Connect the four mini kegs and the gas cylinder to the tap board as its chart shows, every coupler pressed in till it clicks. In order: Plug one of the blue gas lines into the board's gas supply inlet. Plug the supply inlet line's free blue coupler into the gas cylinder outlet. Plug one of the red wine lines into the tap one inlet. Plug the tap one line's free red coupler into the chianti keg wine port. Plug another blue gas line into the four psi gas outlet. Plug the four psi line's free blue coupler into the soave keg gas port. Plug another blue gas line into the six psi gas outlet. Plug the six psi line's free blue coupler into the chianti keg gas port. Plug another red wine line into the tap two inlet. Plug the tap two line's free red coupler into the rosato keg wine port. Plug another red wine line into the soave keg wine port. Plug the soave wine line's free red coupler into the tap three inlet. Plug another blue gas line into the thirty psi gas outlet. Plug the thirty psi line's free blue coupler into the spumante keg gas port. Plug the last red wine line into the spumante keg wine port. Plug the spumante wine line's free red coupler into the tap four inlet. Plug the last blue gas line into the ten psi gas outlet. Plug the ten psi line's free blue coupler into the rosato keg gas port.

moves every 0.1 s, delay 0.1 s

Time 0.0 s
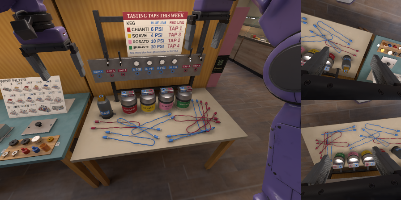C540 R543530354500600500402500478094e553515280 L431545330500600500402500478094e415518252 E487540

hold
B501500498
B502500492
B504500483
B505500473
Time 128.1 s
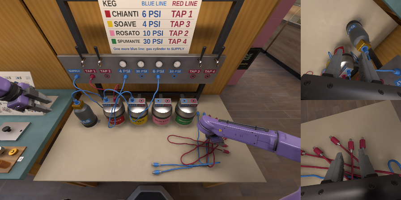C548 R604666315564576495492500400034e623585267 L381604331515594531464476590038e364570232 E501548

R525523499500504500500
R524526498500505500500
R519524499500504500500
R512520499
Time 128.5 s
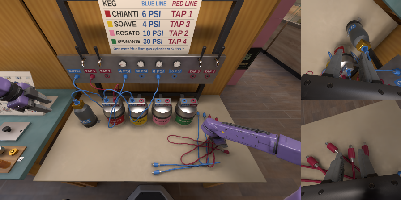C548 R611674314564576492488500401034e623587265 L381604331515594531464476590038e364570232 E501548

R506516500
R503511500
R501508500
hold
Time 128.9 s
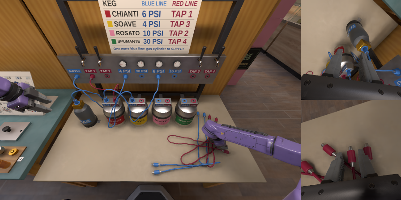C548 R614679314564576491487500401034e623590266 L381604331515594531464476590038e364570232 E501548

R500502500
hold
R500500500500500501466
hold
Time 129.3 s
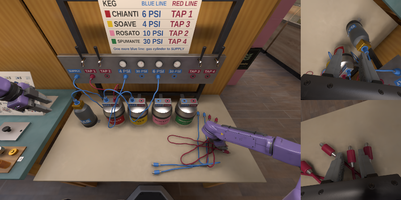C548 R614680314564576492487500401033e622590266 L381604331515594531464476590038e364570232 E501548

hold
hold
hold
hold
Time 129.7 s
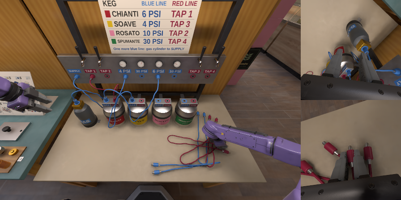C548 R614680314563577492487500401017e623590265 L381604331515594531464476590038e364570232 E501548

hold
hold
hold
hold
R498493499
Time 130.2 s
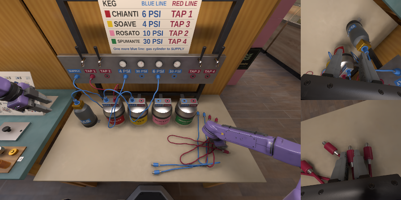C548 R614680314563577492487500401017e623590265 L381604331515594531464476590038e364570232 E501548

R495484498
R490470495
R483460492
R472451488
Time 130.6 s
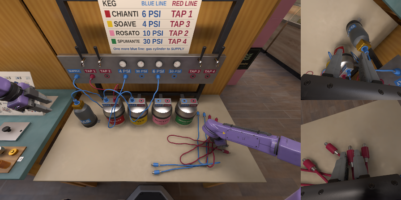C548 R611671313563577492487500401017e624586263 L381604331515594531464476590038e364570232 E501548

R461448485500500500500
R450451485501498502500
R442457486503495504500
R436463489504493506500e490494519
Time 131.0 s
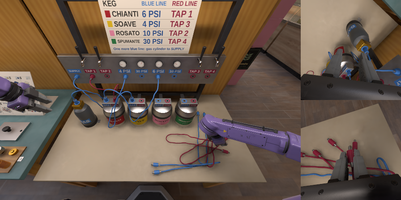C548 R594653308561579496490502401017e624580265 L381604331515594531464476590038e364570232 E501548

R433466491505492507500
R430469493505491508500
R429471494506491509500
R428473495506490509500
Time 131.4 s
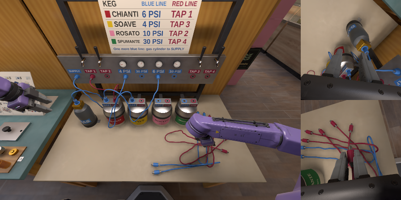C548 R573643305555583506499508400017e620579272 L381604331515594531464476590038e364570232 E501548

R427475496506490510500
R426476497507489510500
R426477498508489510500
R426477499508488510500e449493536
